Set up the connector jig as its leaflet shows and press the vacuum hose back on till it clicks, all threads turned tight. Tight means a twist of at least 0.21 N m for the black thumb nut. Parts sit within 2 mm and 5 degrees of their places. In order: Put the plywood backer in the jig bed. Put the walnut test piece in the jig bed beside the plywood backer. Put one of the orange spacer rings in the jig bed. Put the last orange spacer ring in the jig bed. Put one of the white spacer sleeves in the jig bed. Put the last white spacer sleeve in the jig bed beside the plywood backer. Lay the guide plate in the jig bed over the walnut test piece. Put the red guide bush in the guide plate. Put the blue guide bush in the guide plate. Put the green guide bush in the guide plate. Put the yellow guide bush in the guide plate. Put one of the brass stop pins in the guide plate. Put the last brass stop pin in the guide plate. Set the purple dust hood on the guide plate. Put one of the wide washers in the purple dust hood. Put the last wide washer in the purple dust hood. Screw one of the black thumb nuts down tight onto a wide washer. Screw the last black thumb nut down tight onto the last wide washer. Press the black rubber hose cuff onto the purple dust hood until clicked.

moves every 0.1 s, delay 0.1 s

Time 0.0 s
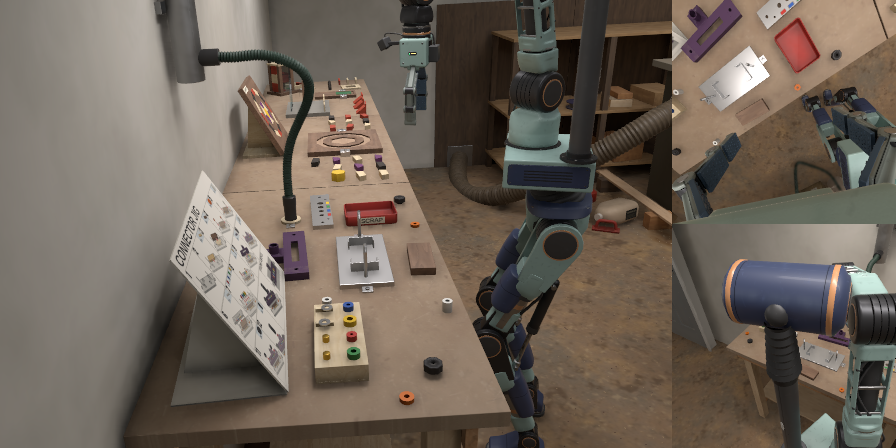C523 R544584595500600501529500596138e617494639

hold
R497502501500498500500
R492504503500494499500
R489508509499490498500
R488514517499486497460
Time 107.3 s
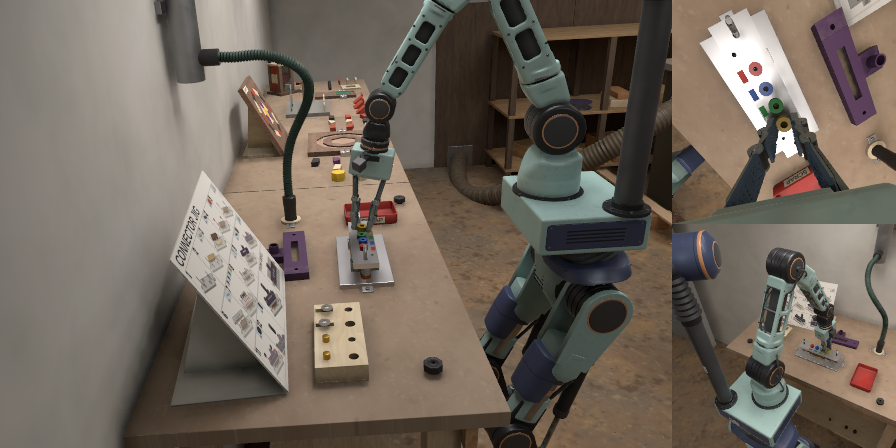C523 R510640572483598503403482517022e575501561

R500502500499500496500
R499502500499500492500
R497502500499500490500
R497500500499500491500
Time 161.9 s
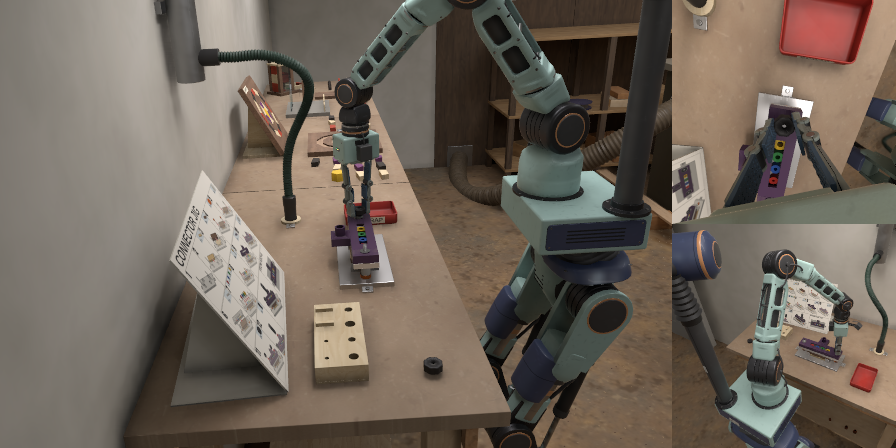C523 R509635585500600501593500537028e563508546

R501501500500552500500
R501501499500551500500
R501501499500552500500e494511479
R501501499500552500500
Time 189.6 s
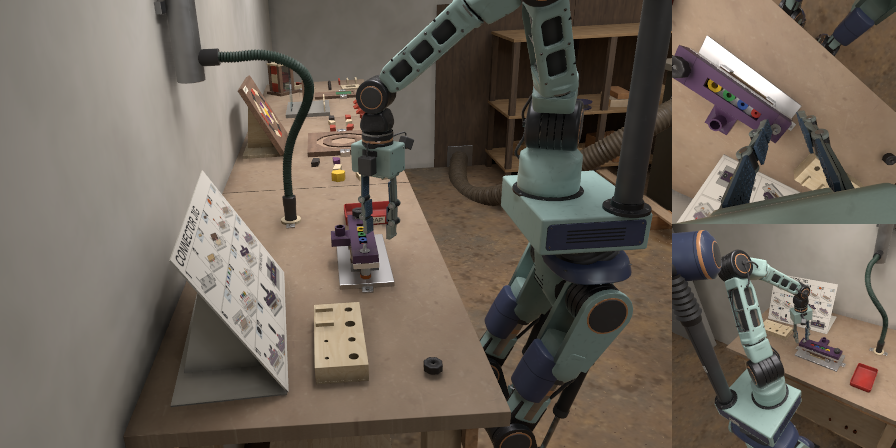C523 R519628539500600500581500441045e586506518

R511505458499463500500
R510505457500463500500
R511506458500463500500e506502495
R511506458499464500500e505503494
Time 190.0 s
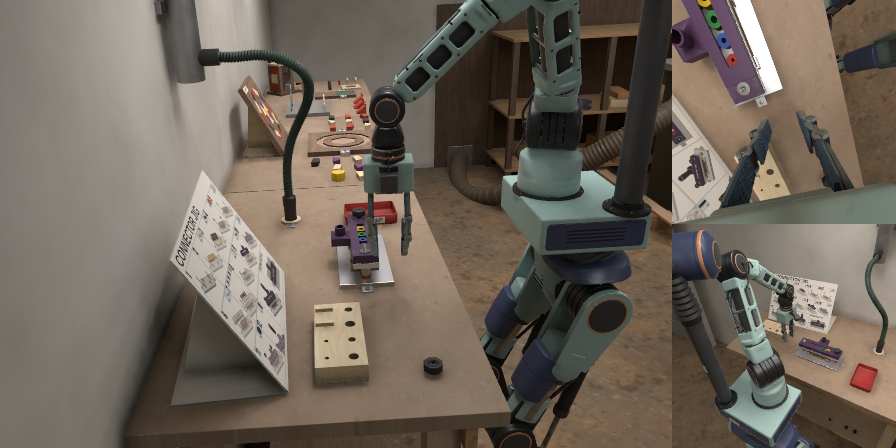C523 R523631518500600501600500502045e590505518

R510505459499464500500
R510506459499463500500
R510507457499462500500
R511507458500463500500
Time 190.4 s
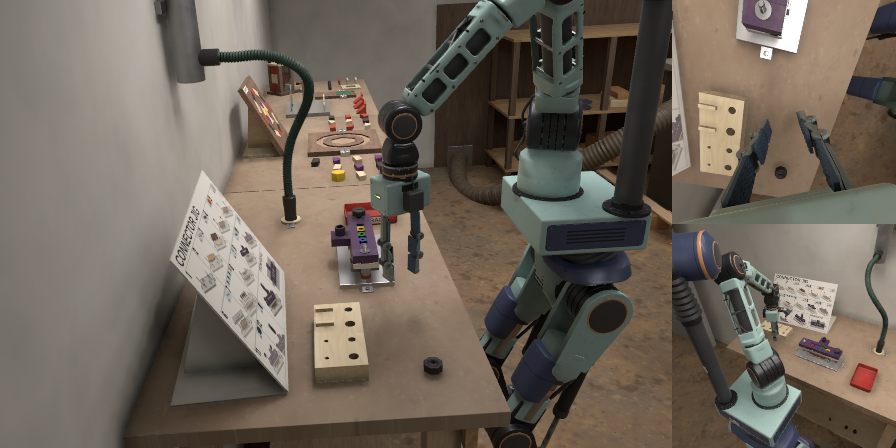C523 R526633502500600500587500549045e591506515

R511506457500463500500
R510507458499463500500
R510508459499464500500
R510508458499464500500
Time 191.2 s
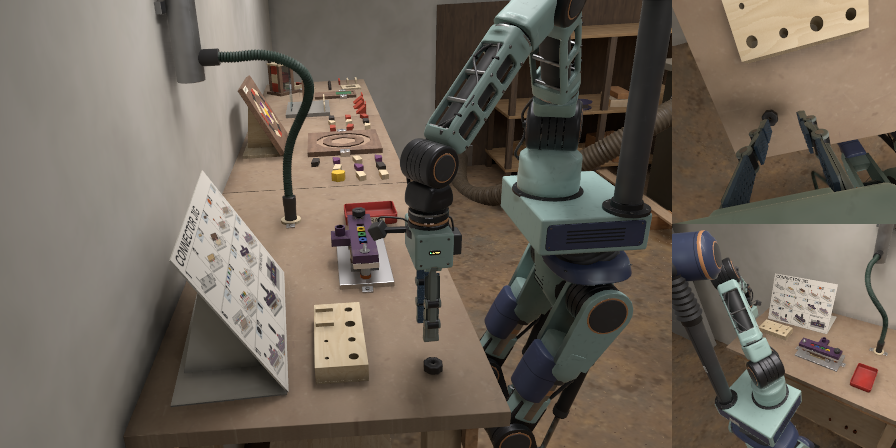C523 R533640464500600501493499600045e588515504

R504509484500485500500
R502505493
R501502498499498500500
hold
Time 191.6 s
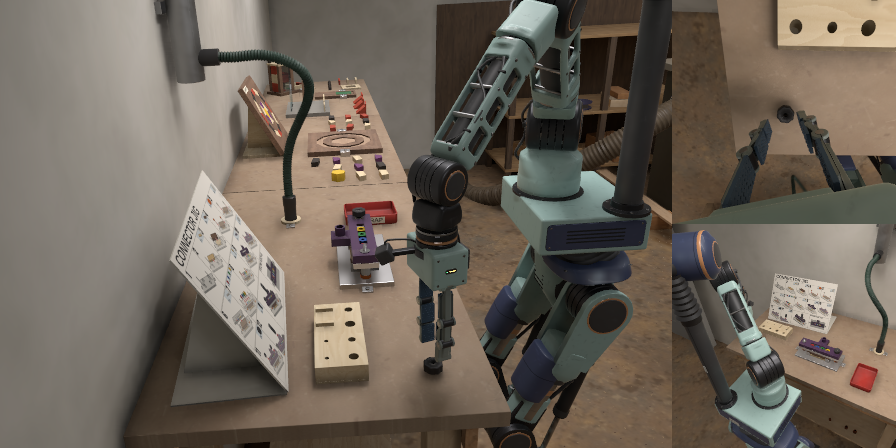C523 R535644456500600501468499595045e586519500

hold
R499505501500504500500
R498511502500506500500
R499515502500506500500
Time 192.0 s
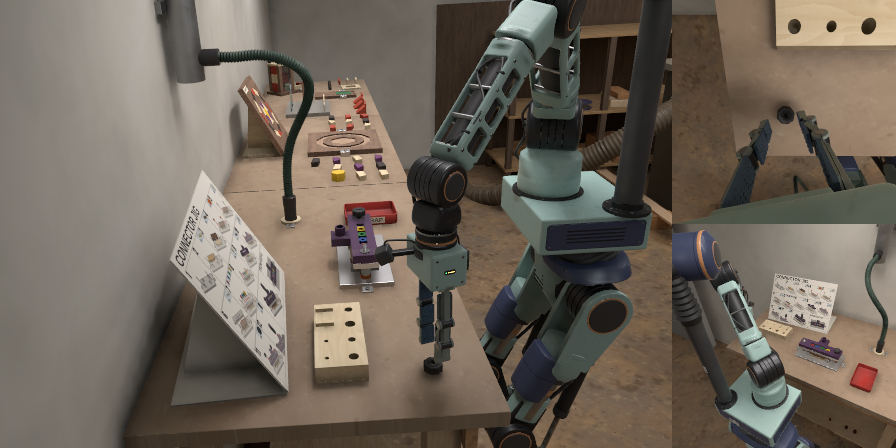C523 R535645456500600500470500595045e586519500

R499517502500505500500
R500518501
R500516501
R500511500
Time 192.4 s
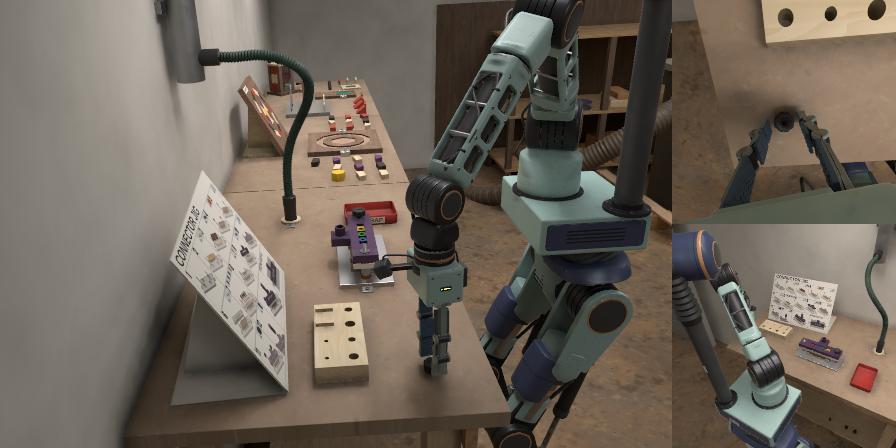C523 R535652456500600500477500597045e584522497

R500505500500500500476
R500502500500501500500
R500500500500502500500
hold
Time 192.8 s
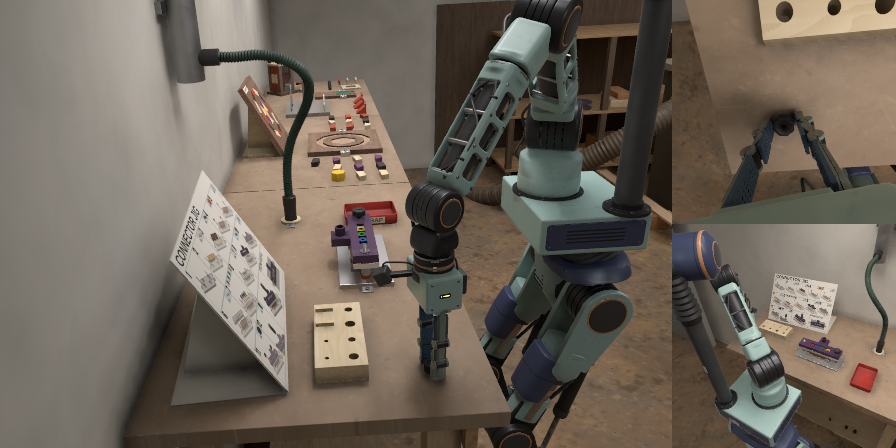C523 R535655457500600500477500597038e583524496

hold
hold
hold
R500500500500500500490
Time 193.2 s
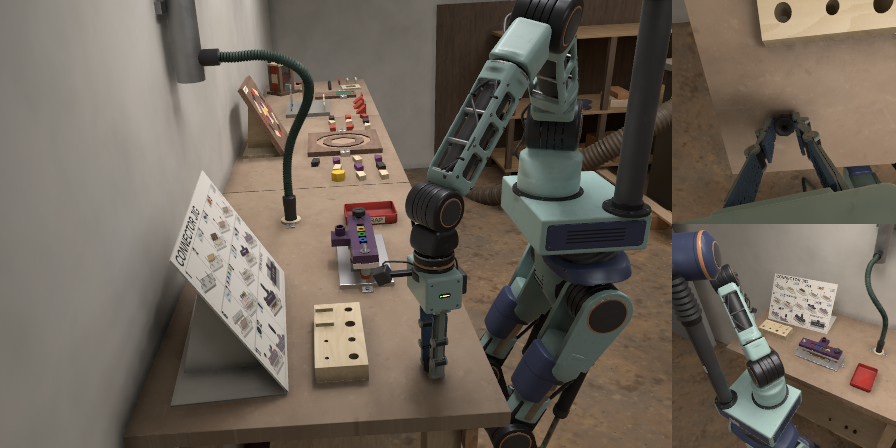C523 R534655457500600500478500598029e583524496

hold
hold
R500497500
R500493502500499500500
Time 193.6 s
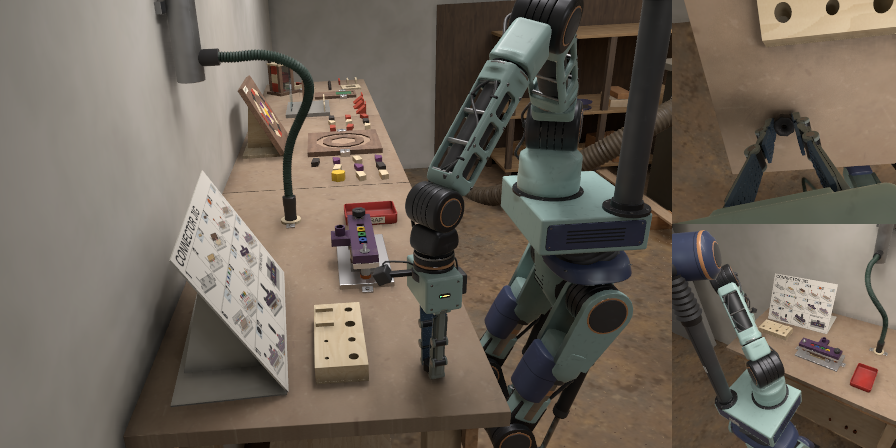C523 R534655457500600500478500598028e583524496

R497488510500492500500
R493484520500484500500
R489481530500475500500
R486482538500469500500
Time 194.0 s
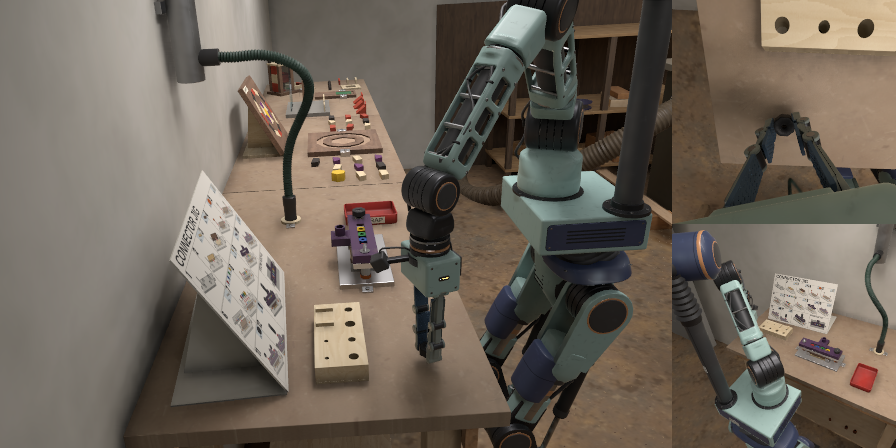C523 R533649463499600500462500592028e583519501

R485483542500466500500
R485485543501465500500
R485486542501465500500
R485486541501465500500e494487529
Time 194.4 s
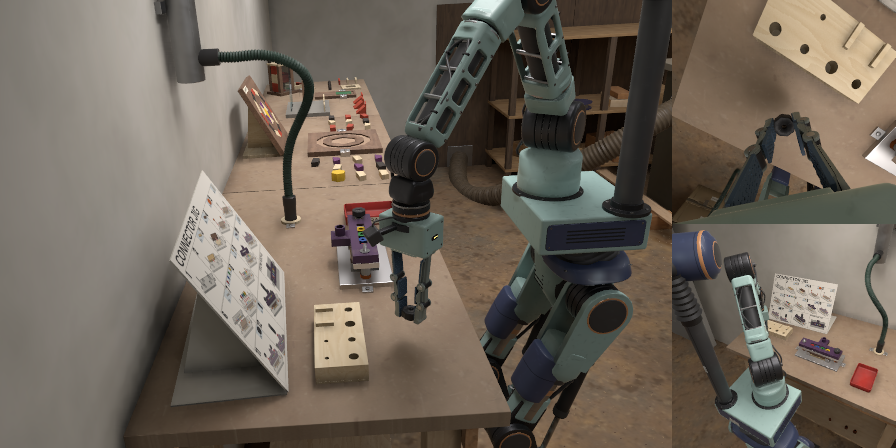C523 R527642481499600500421499561028e579511515

R485487541501465500500e495489528
R485487542501464500500e495490529
R485488542500465500500e496491528
R485488542500465500500
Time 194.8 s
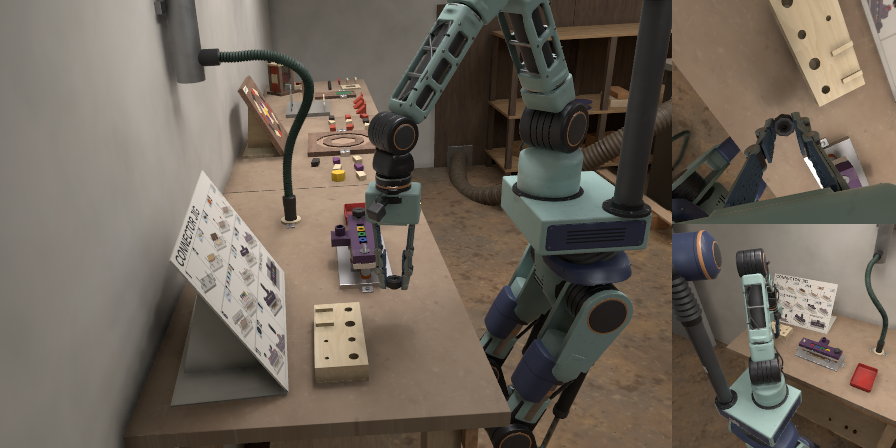C523 R521636500499600500401499513028e577505529

R485489543501464500500
R485489542501464500500
R485490542501464500500
R486491541500465500500
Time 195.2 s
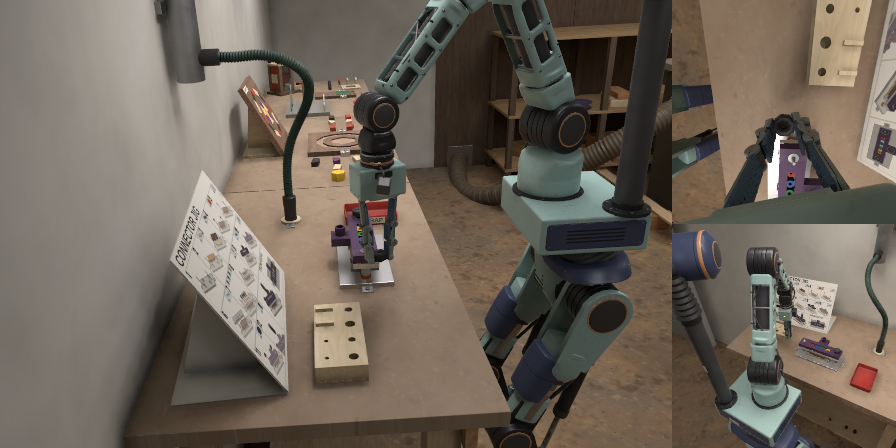C523 R516631519499600500409500460028e576502541

R487494538500468500500
R488497533500472500500
R492502523501480500500
R495505514501488500500
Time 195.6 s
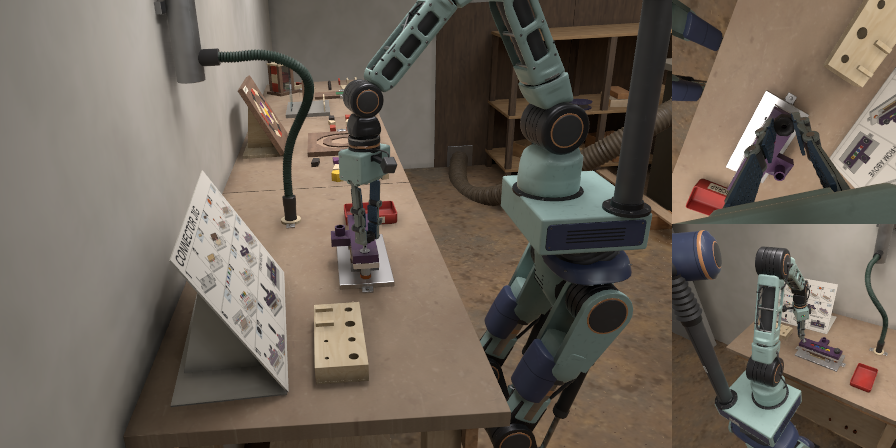C523 R511629535500600500435500424028e575501550

R498504506
hold
R500500500500500501500
hold
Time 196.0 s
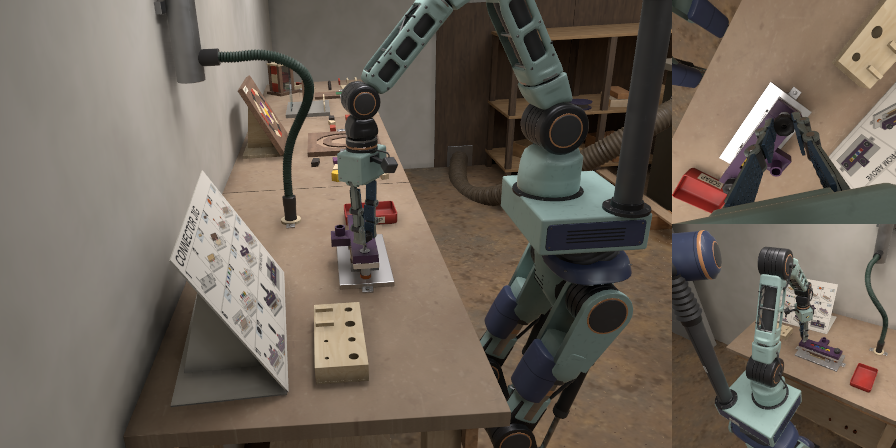C523 R510631537500600500441500419028e574502551

R500500500500500500500
hold
R499501500
R499502500
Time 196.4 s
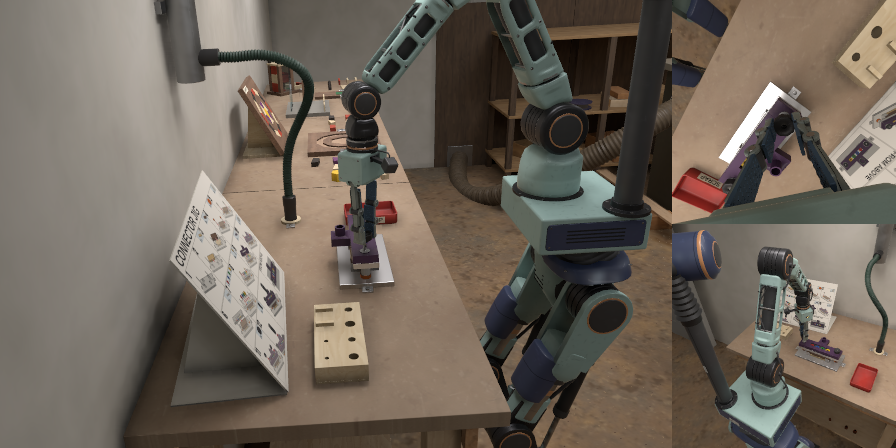C523 R510631537499600500441500419028e574502551

R500503500
R500504500
R500505500
R500505500
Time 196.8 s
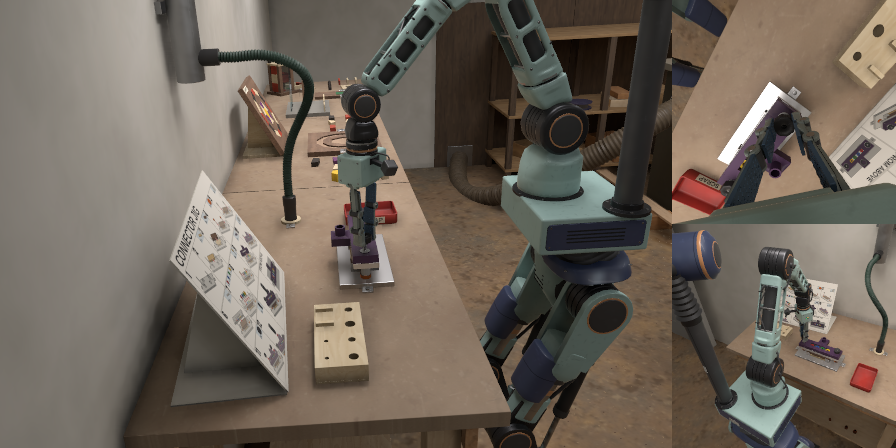C523 R510632537499600500441500419028e573502551

R500503500
hold
hold
R500504500
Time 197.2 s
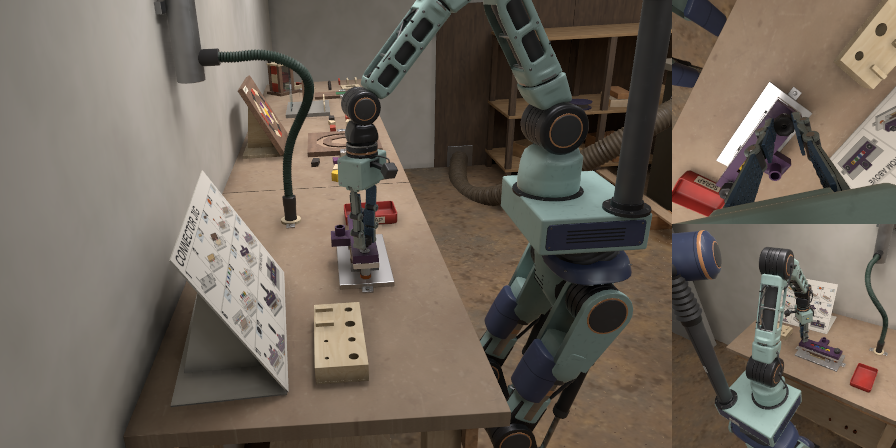C523 R510633537500600500441500419028e572503551

R501507500
R501505500
hold
hold
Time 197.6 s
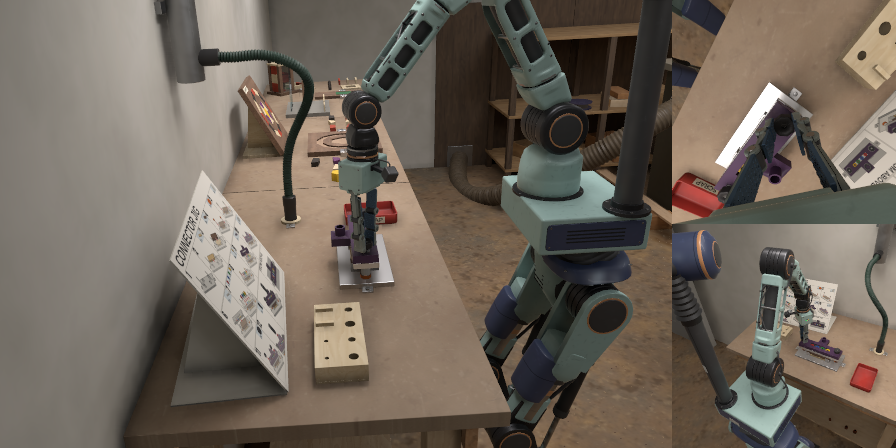C523 R510635537499600501441500419028e571503551

R500501500500521500500
R500501500500543500500e502501488
R500501500500551500500
R499501500500552500500
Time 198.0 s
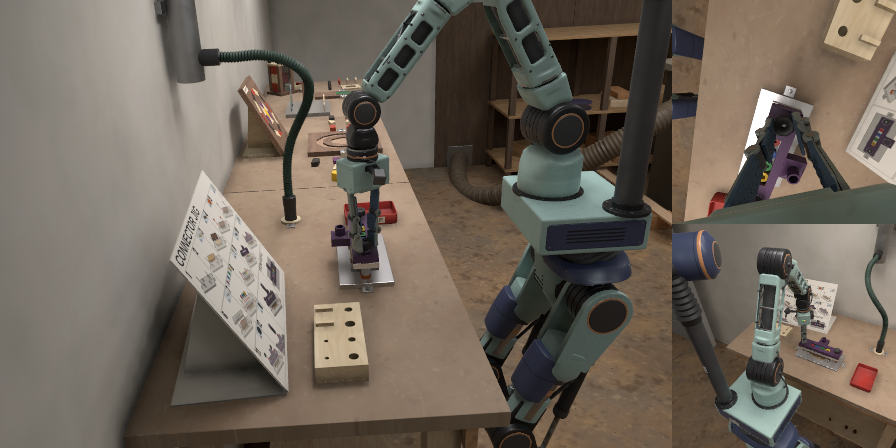C523 R510635537499600501413500450028e572503548

R499501500500552500500
R499501500500552500500
R499500500500552500500
R500500500500551500500
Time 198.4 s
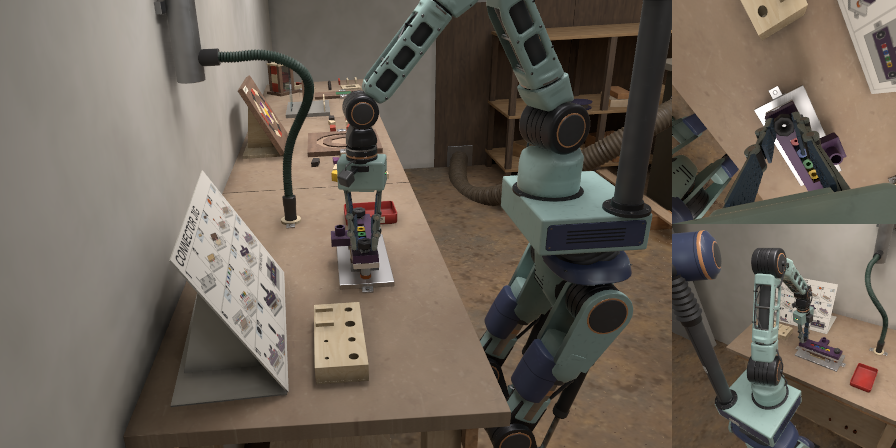C523 R510635537500600501403500526028e572504544

R500500501499553500500e502502486
R500500501499552500500
R500500501500551500500
R500500501500551500500
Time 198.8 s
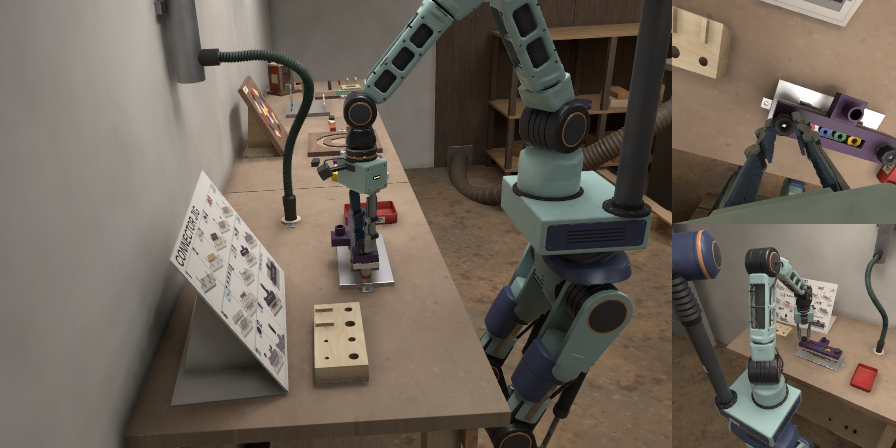C523 R510635537500600501450499587028e573504538

R500500501500551500500
R500500501500552500500
R500500501499552500500
R501500501499552500500e503505484
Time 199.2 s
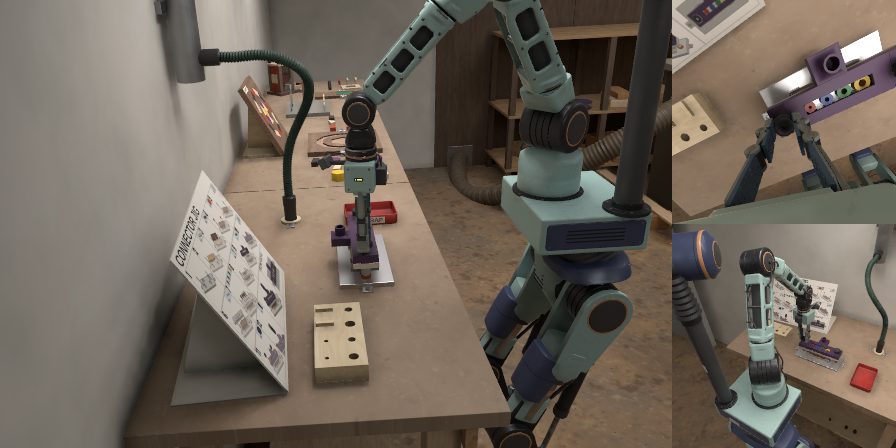C523 R510635537500600501526499597028e574505533

R501500500499552500500
R501500500500552500500
R501500500500552500500
R501500500499552500500
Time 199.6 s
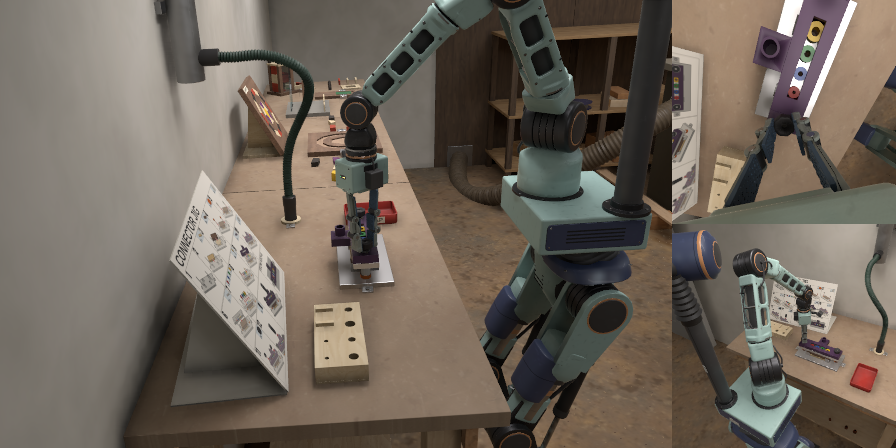C523 R510635537500600500587500550028e575507525

R501500500499551500500
R501500500500552500500
R501500499500551499500e503511478
R501500499500551499500
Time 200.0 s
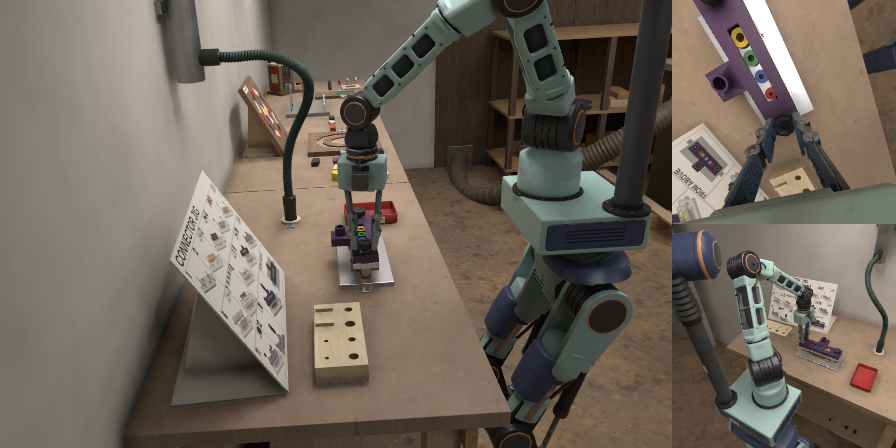C523 R510635538500600500599500483028e576510518

R501500499500551499500
R501500499500551499500
R501500499500551499500
R501500499499552499500e502517477
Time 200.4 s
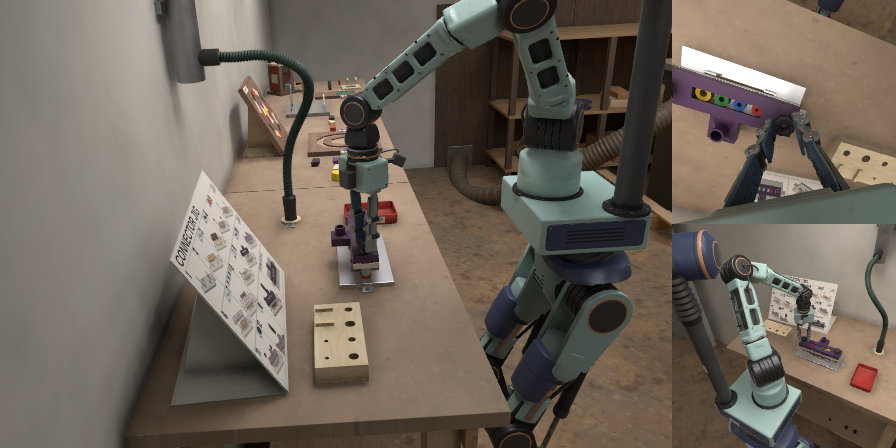C523 R511635537500600500558500419028e578515509

R501500499499551499500
R500500499499548499500
R500500499499530499500
R500500499499510500500
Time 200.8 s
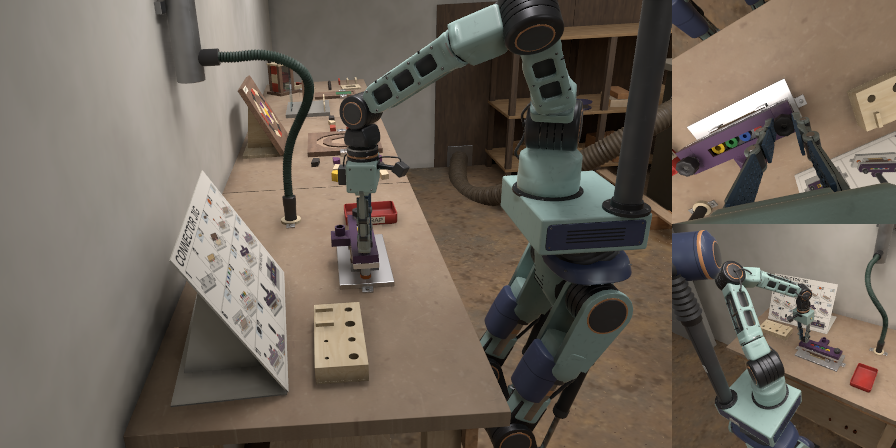C523 R511635537500600500480500402028e578523499

hold
hold
R500500499499499500512
R500500499499494500500
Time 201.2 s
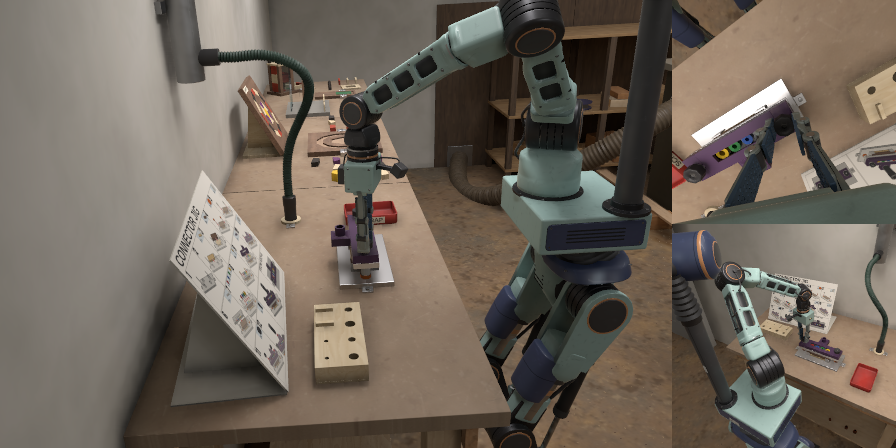C523 R511635537500600500476500403028e578524499

R500500499499476500500
R500500501500457500500
R500500502500450500500
R500500501500448500500
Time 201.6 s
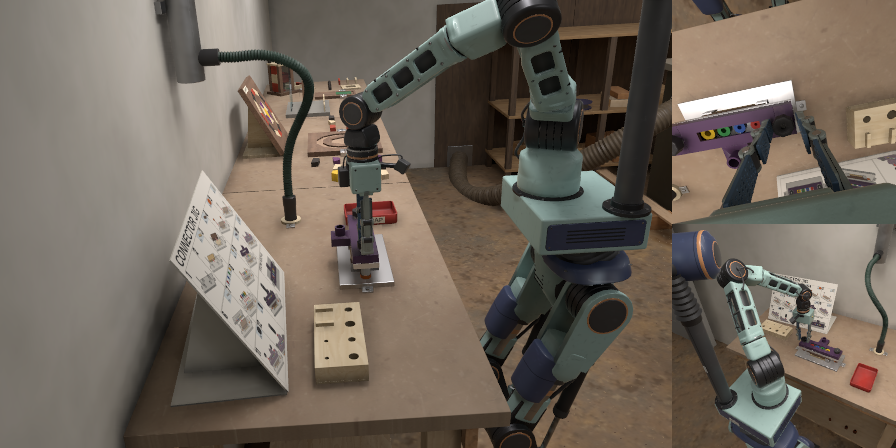C523 R511635537500600500521500402041e578520503

R500500500500449501500
R500500500500448501500e498487520
R500500501500449500500
R500500500500448500500
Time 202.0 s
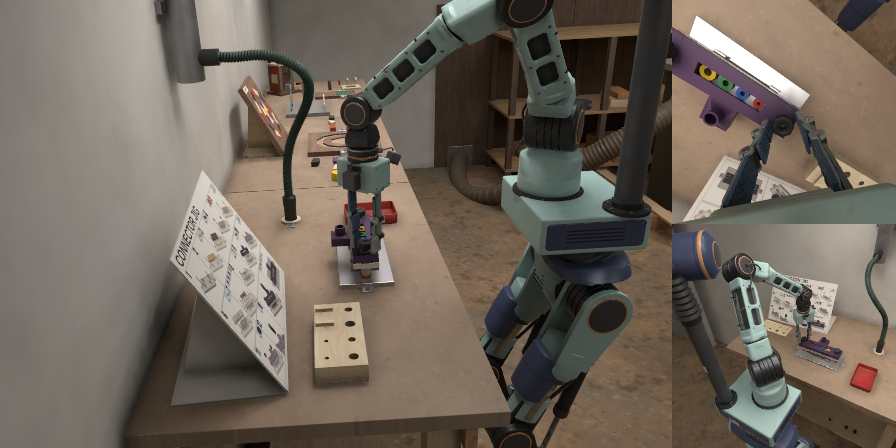C523 R511635537500600500584500445040e577514512

R500499500500448500500
R500499501500449500500
R499500501500449500500
R499500500500449500500e497494515
